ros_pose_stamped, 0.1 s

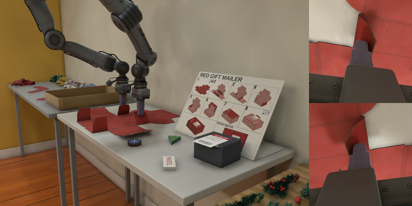R 447 -108 61, 0 0 -100, -4 -100 0, 0. L 456 91 60, 0 0 -100, -4 -100 0, 0. Base. Camera -269 -1239 392, 57 80 -21, 82 -58 0
right_pose: {position: {x: 0.4470, y: -0.1084, z: 0.0605}, orientation: {x: -1.000, y: 0.022, z: 0.000, w: 0.002}}
right_gripper: {position: 0.0000}
left_pose: {position: {x: 0.4565, y: 0.0908, z: 0.0599}, orientation: {x: -1.000, y: 0.021, z: 0.002, w: 0.002}}
left_gripper: {position: 0.0000}
base: {forward: 0.0000, left: 0.0000, turn_left: 0.000}

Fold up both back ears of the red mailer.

right_pose: {position: {x: 0.4471, y: -0.0961, z: 0.0485}, orientation: {x: -1.000, y: 0.022, z: 0.000, w: 0.002}}
left_pose: {position: {x: 0.4550, y: 0.0784, z: 0.0489}, orientation: {x: -1.000, y: 0.022, z: 0.002, w: 0.001}}
base: {forward: 0.0000, left: -0.0001, turn_left: 0.000}
